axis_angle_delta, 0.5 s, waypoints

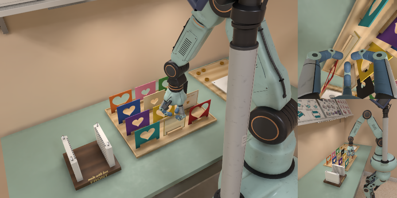R 346 96 107, 0 0 -100, 100 0 0, 22, tips 0 -20 132, 16 9 132, -16 9 132. Base. Camera -340 584 876, 69 -37 -62, -49 -87 -4

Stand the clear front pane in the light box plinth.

position: -0.1 0.0 -0.2; gripper: 0.9; thumb: 0.0 0.6 0.1; index: -0.6 -0.4 0.1; middle: 0.5 -0.3 0.1
base: 0.0 0.0 0.0
